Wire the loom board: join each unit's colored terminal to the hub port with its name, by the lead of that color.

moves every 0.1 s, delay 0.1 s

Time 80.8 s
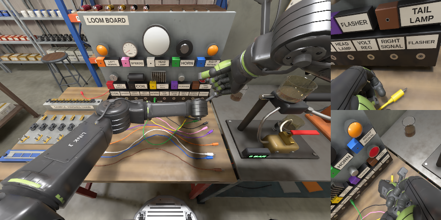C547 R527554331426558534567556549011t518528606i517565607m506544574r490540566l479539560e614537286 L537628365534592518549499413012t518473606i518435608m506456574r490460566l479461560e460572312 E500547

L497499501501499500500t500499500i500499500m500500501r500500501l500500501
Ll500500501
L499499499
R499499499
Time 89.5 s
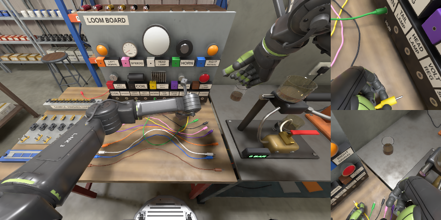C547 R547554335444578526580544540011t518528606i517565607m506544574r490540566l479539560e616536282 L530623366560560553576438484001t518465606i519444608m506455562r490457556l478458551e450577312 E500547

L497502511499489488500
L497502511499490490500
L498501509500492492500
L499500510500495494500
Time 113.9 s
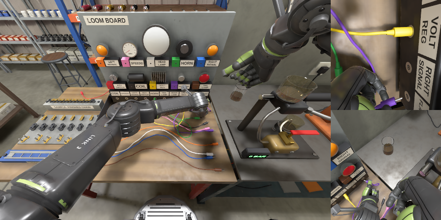C547 R547554335444578526580544540011t518528606i517565608m506544574r490540566l479539560e616536282 L557623377573526564534406500001t517465607i520444609m507455563r490457556l478458551e469573310 E500547

L500500503
L498499503
L498498503
L498498502
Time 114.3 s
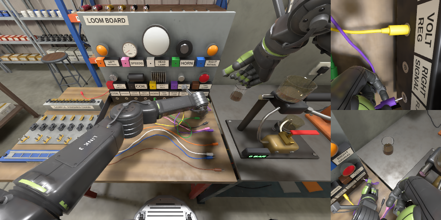C547 R547554335444578526580544540011t518528606i517565607m506544574r490540566l479539560e616536282 L557623379573526564534406499001t517465607i520444609m507455563r490457556l478458551e470573309 E500547

L497497500
L495496499
L494495499
L493495499
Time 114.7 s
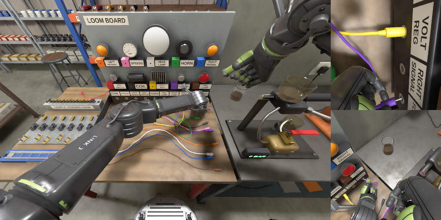C547 R547554335444578526580544540011t518528606i517565608m506544574r490540566l479539560e616536282 L557623379573526564534406500001t517465607i520444609m507455563r490457556l478458551e468573310 E500547

L493495500i501509495
L494495501t502490495i501511494
Lt502488493i501512492
L497496502t502486493i501514491
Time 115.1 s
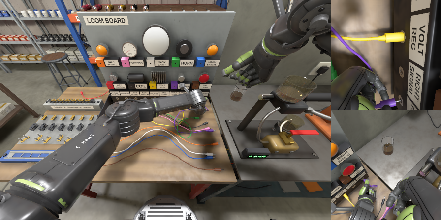C547 R547554335444578526580544540011t518528606i517565607m506544574r490540566l479539560e616536283 L555622379573526563534406500001t517465607i520444609m507455563r490457556l478458551e466572310 E500547

L497497502t503485492i502515490
Lt503484491i502517489
hold
hold
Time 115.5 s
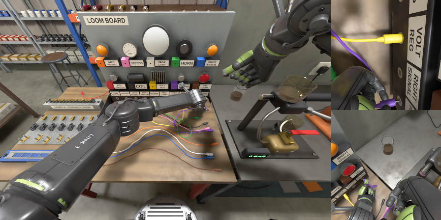C547 R547554335444578526580544540011t518528606i517565607m506544574r490540566l479539560e616536283 L555621380573526563534406500001t516465607i518444609m507455563r490457556l478458551e466572310 E500547

hold
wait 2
L498498501t504482490i504518487
L498498505t504481489i505519486
L498498509
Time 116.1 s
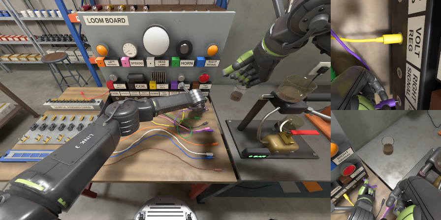C547 R547554335444578526580544540011t518528606i517565607m506544574r490540566l479539560e616536283 L555621380573526563534406500001t516465607i518444609m507455563r490457556l478458551e467572310 E500547

L498498510
L497498511
L497498511
L497498511
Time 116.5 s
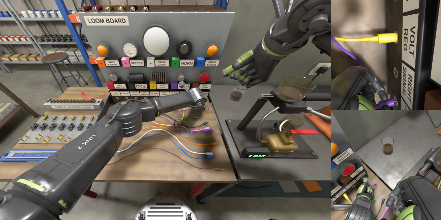C547 R547554336444578527580544540011t518528606i517565607m506544574r490540566l479539560e616536284 L555621383573526563534406500000t515465606i518444609m507455563r490457556l478458551e470572311 E500547

L497499511
L497499512
L497499510
hold
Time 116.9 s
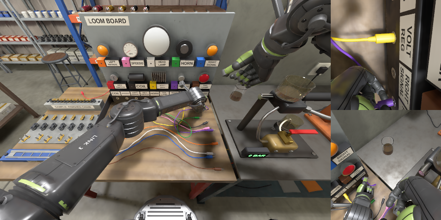C547 R547554336444578527580544540011t518528606i517565607m506544574r490540566l479539560e616536284 L555621384573526563534406500000t515465605i518444609m507455563r490457556l478458551e471572311 E500547

L497499511
hold
L497499509
hold
hold
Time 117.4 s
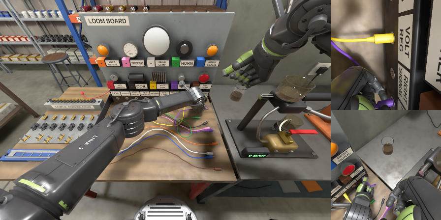C547 R547554336444578527580544540011t518528606i517565607m506544574r490540566l479539560e616536284 L555621384573526563534406500001t514465605i518444609m507455563r490457556l478458551e471572310 E500547

L497499505t504487494i503514492
L497499501t501496498i501505498
L497499500t500501500i500499500
Lt500504501i500497500
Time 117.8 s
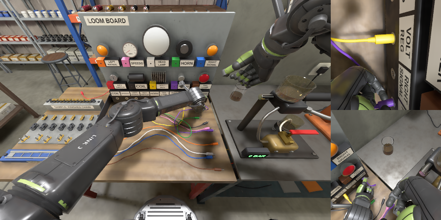C547 R547554336444578526580544540011t518528606i517565607m506544574r490540566l479539560e616536283 L555621383573526564534406500001t514465605i518443609m507455563r490457556l478458551e469572310 E500547

Lt500506501i499494499m500500501r500500501
Lt502508500i499491499m500501505r500501502l501502503
Lt502505500i499494499m500501506r500502506l500502505
Lt503500500m500500506r500501503l500501504
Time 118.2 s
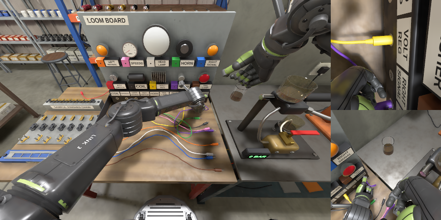C547 R547554335444578526580544540011t518528606i517565607m506544574r490540566l479539560e616536282 L555621383573526564534406500013t516473606i517435608m507456567r490458559l479460554e469572310 E500547

L499498498m500500506r500501506
Lm500501505r500501506l500500502
Lr500501506
L499498498m500500502r500500504l500500502
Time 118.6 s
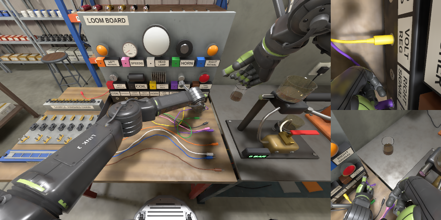C547 R547554335444578526580544540011t518528606i517565608m506544574r490540566l479539560e616536283 L555621383573526564534406499011t518471606i517434608m507457573r490460565l478460557e469572310 E500547

Lr500500503
Ll501500502
hold
Li500501500
R499499499500500501500 Lt499511501i499488500
R499499499500499503500 Lt497516509i497479513m499500501
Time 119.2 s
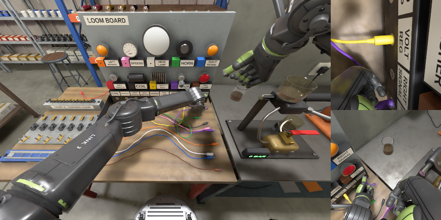C547 R547554336443578526580545540011t518528606i517565607m506544574r490540566l479539560e616536282 L555621383573526564534406500015t517474607i517432608m507456574r490460567l479460559e469572310 E500547

R500498499500498506500 Lt497520514i498480514r499500500
R500499499500497508500 Lt497513512
R500499499500497508500 Lm500501500
R500499499500498506500 L500499499t501503502r500499499
